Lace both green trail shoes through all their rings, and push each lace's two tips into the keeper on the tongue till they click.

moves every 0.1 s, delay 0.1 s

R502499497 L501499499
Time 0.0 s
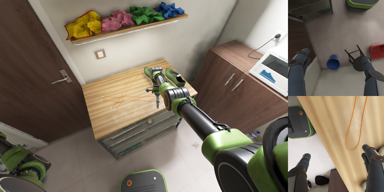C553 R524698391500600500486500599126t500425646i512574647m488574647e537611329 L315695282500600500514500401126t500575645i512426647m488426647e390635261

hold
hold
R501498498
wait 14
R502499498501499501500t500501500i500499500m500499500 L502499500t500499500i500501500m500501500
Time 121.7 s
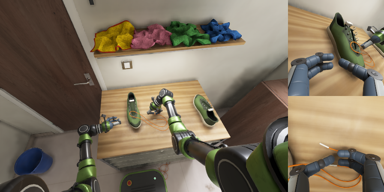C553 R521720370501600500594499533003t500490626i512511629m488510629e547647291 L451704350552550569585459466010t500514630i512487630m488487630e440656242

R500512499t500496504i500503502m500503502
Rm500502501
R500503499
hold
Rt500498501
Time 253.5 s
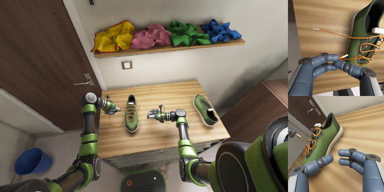C553 R509704362428550549569541559010t500486630i512513631m488513631e553655264 L448691358516597517599484501000t500502626i512497629m488498628e437651264

L557497516514514491500t500492495
L550504516510509494500
L540507515m500507496
L531508513t500494497i500505497m500505498
L519506508501501499500
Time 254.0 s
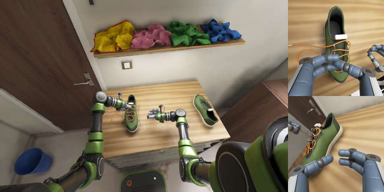C553 R509704362428550549569541559010t500486630i512513631m488513631e553655263 L468690364528592528595476482000t500502626i512498629m488498629e440651265

L510503504t500495497m500505498
Lt500497499i500502499m500503499
Lt500500501i500500501m500501500
Lt500502502i500498501m500499501
Lt500502501m500499500
Lm500499500
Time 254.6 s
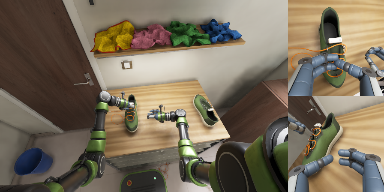C553 R509704362428550549569541559010t500486630i512513631m488513631e553655263 L472691366529591528595475481000t500505629i512496631m488496631e442650267

hold
Lt500499499i500501499m500500499
Lm500501499
Lt500499500i500502499
Lt500499500
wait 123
L489496498i500501500m500501500
L476494497500500501500t500502501i500498500m500498500
L460497494497503506500t500508501i500493500m500493500
L450506489494507512500t500511501i500490500m500490500
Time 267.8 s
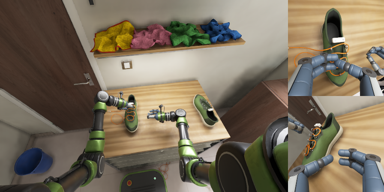C553 R509704362428550549569541559010t500486630i512513631m488513631e553655263 L468690366529592528595476481000t500505629i512495631m488495630e441650267

L446519484489512519500
L449530481485516524500
L457531481484516523500
L467526484486513520500i500499500
L480517489491508513500
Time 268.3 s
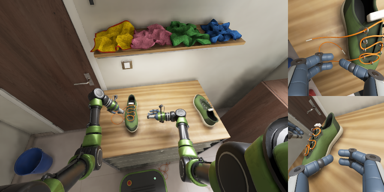C553 R509704362428550549569541559010t500486630i512513631m488513631e553655263 L448700359507599510594497466012t500515630i512486631m488486630e438647273

hold
L497503496498502503500
L499500498
hold
hold
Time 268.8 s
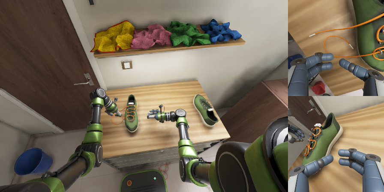C553 R509704362428550549569541559010t500486630i512513631m488513631e553655263 L444703357498600503592503461012t500516630i512486631m488486630e438646276

L498508505500498500500t500498499i500501499m500501500
L495518512499497499500t500495497i500504498m500503498
L492529520499495499500t500498499i500502499m500501499
L490537525498494499500t500496498i500504499m500503499
L489539526498493499500t500501502i500500501m500501501
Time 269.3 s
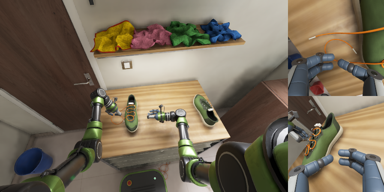C553 R509704362428550549569541559010t500486630i512513631m488513631e553655264 L442709362499600502593502464007t500512628i512488630m488487629e437644280

L490537523499494499500t500499500i500501500m500501500
L493530515500495500500t500502502i500499501m500500501
L496522506t500501501
L499516501
L500512499
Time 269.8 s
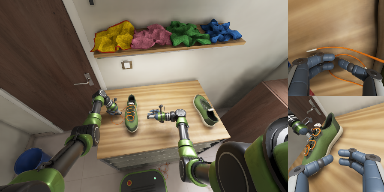C553 R509704361428550549569541559010t500486630i512513631m488513631e553655263 L439722369500600500596500471007t500513629i512489630m488488630e434634294

L500508498500500500500
hold
hold
hold
hold
Lt500496501i500504501m500503501
